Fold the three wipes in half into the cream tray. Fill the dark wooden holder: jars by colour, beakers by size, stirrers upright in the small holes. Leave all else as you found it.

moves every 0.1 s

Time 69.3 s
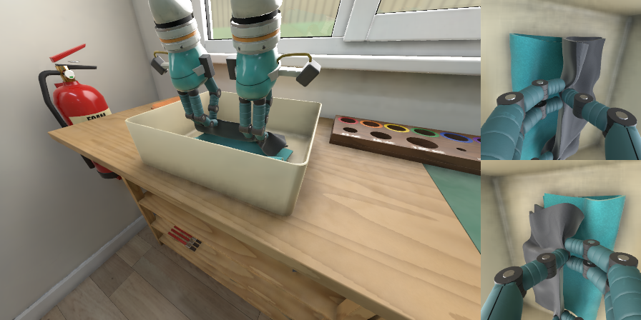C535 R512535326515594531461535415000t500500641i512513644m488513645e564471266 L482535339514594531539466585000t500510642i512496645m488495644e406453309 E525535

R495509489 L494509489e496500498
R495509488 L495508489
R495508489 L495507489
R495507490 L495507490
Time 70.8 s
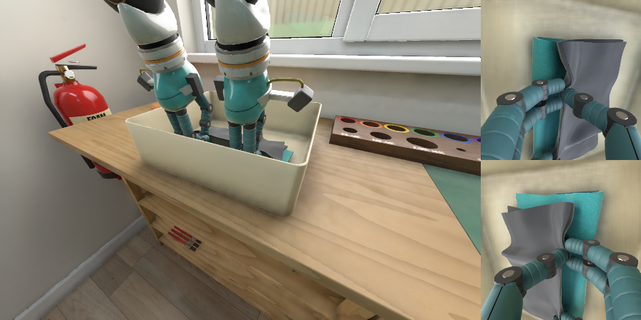C535 R508540318515594531461535415000t500499641i512513644m488513645e564474265 L479541332514594531539466585000t500510642i512496645m488495644e403454308 E525535

Rt500475505i500513502m500512502 Lt500516503i500479501m500479503
Rt500472505i500515502m500515502 Lt500520503i500476501m500478503
hold
Rt500491501i500506501m500506501 Lt500507501i500491501m500493501
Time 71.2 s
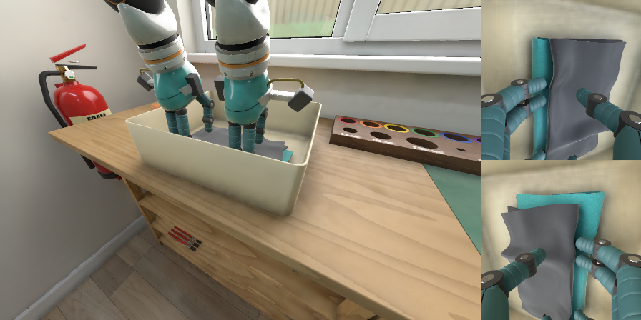C535 R508540318515594531461535415037t500472646i512526646m488526647e564474265 L479541332514594531539466585037t500528645i512474646m488474647e403454308 E525535

Rt500498500m500502500 Li500498500m500498500
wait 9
R500499500 L500499499
R500497500 L500497499
R499495499500499501500 L499495499
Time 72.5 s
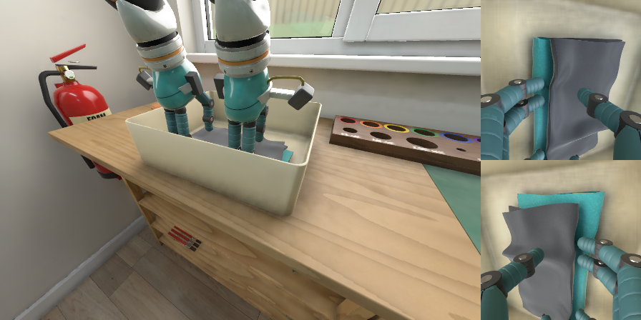C535 R508539318515594531461535415038t500472646i512527647m488527647e564474265 L479540331514594531539466585038t500528645i512473646m488473647e403454307 E525535

R499493498 L498493498
R499491498 L499491497
R498490497499500500500 L499489497
R499488498498500501500 L499487498499500501500
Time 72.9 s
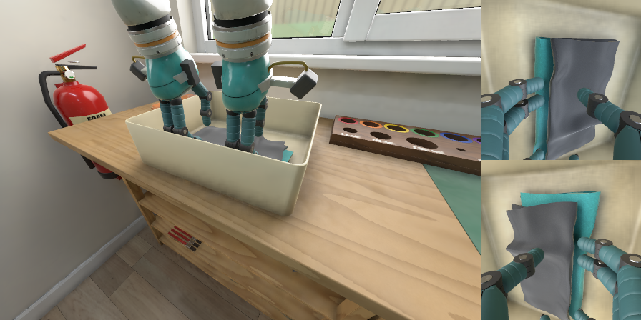C535 R507535317513594530461533414038t500472646i512527647m488527647e565472265 L478536330514594531539466585038t500528645i512473646m488473647e401452306 E525535

R499484499497500501500 L498485499498500501500
R500480500496500502500 L499481500496500502500
R500478500495500503500 L500478500494500503500
R501476501493500503500 L501475501493500503500e506486499
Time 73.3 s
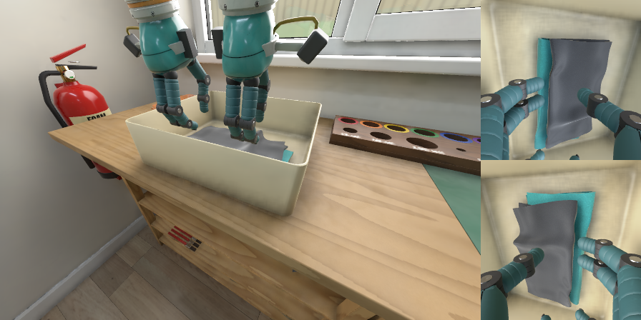C535 R507528316511596525460528412038t500472646i512527647m488527647e566468265 L478528330512596526540472587038t500528645i512473646m488473647e401448305 E525535

R501474502492500503500e497484501 L501474502493500503500e505485499
R501476502493500503500 L501476501493500503500
R501479501494500503500 L500480500493500503500
R501487500495500502500 L500486500495500503500
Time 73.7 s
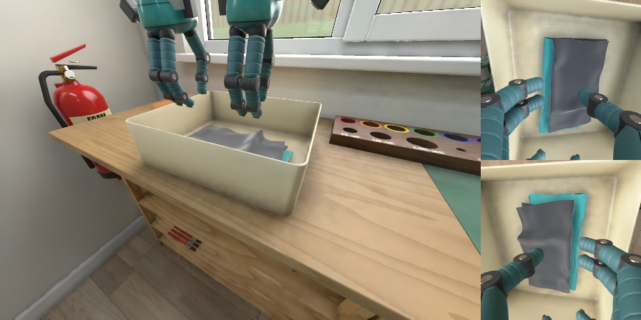C535 R508517317505599514459515410038t500472646i512527647m488527647e565463265 L478517330507599514541484590038t500528645i512473646m488473647e403443305 E525535

R500491501 L501491501
R500496501499500500500 L500496501499500501500
hold
L500500500
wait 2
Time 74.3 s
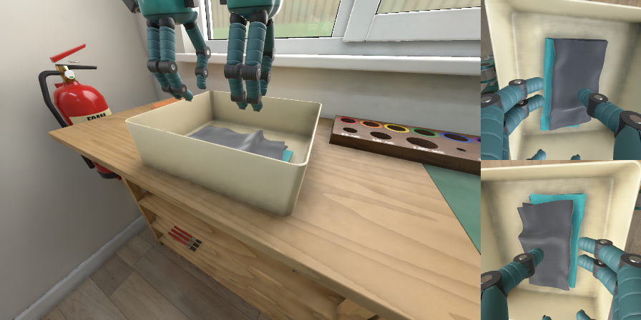C535 R508515317505599512459513410038t500472646i512527647m488527647e564461265 L478515330506599513541486590038t500528645i512473646m488473647e404442305 E525535

hold
B500498500
B500495500
B500493500
B499492500
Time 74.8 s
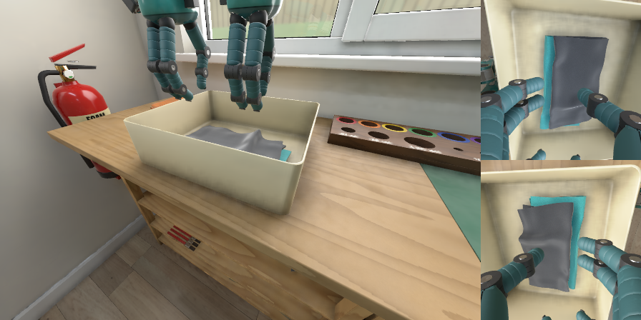C535 R510513320505599512458513410038t500472646i512527647m488527647e566460268 L481514334506599513542486589038t500528645i512473646m488473647e406440310 E525535

B499490500
B500488500
B500487500
R501500500 B499485500
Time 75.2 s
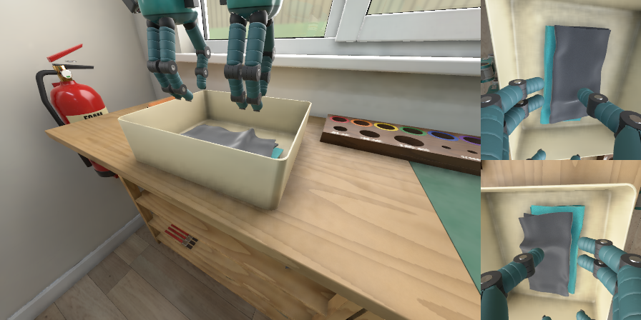C535 R506512317505599512459513410038t500472646i512527647m488527647e563459265 L477513330506599513541486590038t500528645i512473646m488473647e403439305 E525535

B499483500
B499481500
B499480500
B499479500
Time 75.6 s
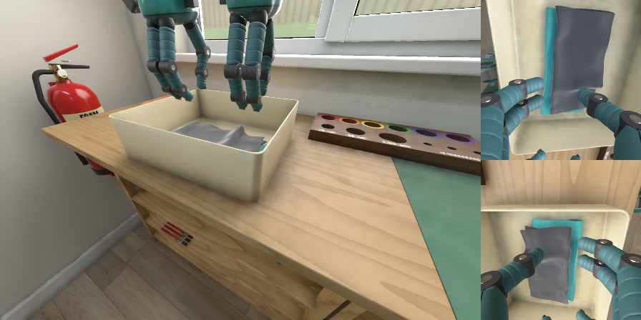C535 R506513315505599512459513410038t500472646i512527647m488527647e563460264 L476514328506599513541486590038t500528645i512473646m488473647e402441303 E525535

B499477500
B499475501
B499474501
B499473500
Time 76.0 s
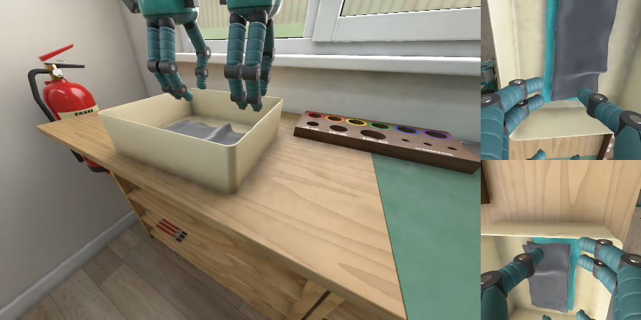C535 R508511314505599512459513410038t500472646i512527647m488527647e564458262 L478512327506599513542486590038t500528645i512473646m488473647e404438303 E525535

B499471500
B499470500
B498469500
B498467500
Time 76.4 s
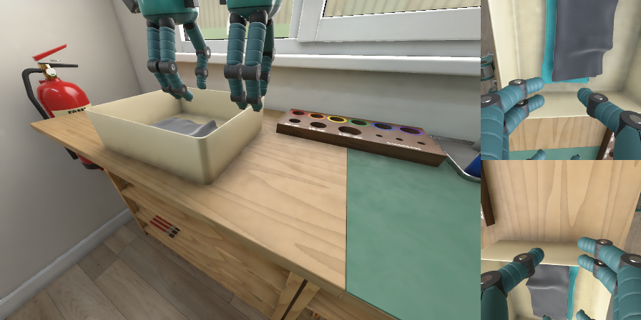C535 R509517316505599512459513410038t500472646i512527647m488527647e565463264 L479517330506599513542486590038t500528645i512473646m488473647e405444305 E525535

B499466500
B499466500
B498465500
B498464500
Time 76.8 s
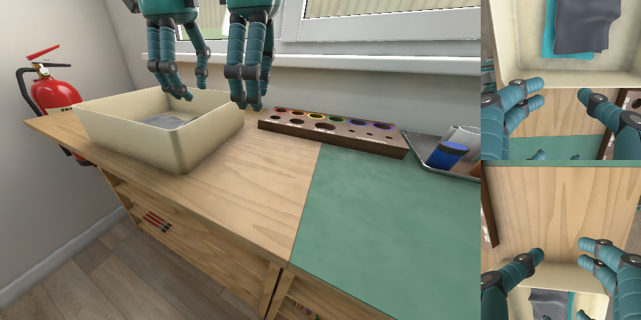C535 R508514315505599512458513410038t500472646i512527647m488527647e564460263 L479514329506599513543486589038t500528645i512473646m488473647e404441305 E525535

B498463501
B499462501
B499461500
B498461500
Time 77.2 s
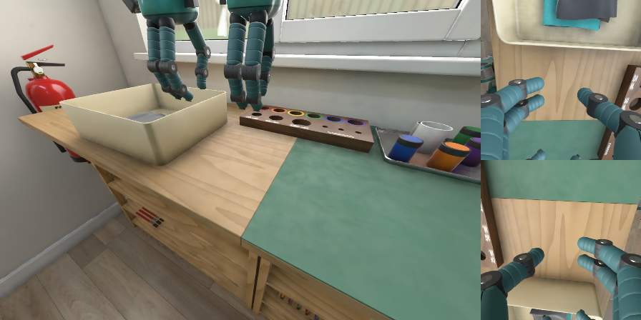C536 R512515313505599512458513410038t500472646i512527647m488527647e567462261 L482516327506599513543486589038t500528645i512473646m488473647e408442303 E525535

B498461500
B498461500
B498460500
B498459500
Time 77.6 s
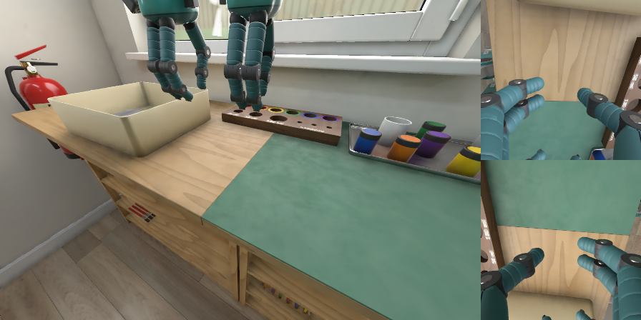C535 R509513314505599512459513410038t500472646i512527647m488527647e565459263 L479513327506599513541486590038t500528645i512473646m488473647e405440302 E525535

B498459500
B499460501
B499460501
B498460500
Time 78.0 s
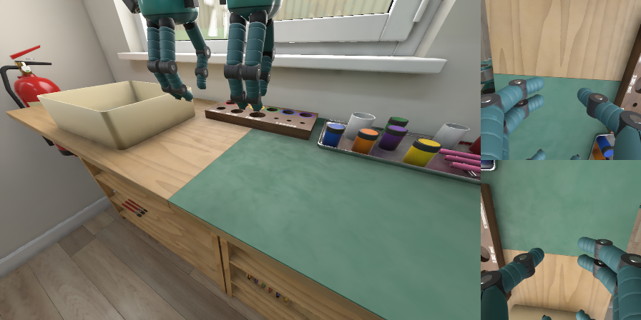C534 R510515316505599512459513410038t500472646i512527647m488527647e566461265 L480515330506599513541486590038t500528645i512473646m488473647e406442304 E525535

B498460500
B498460500
B498460500
B498461500
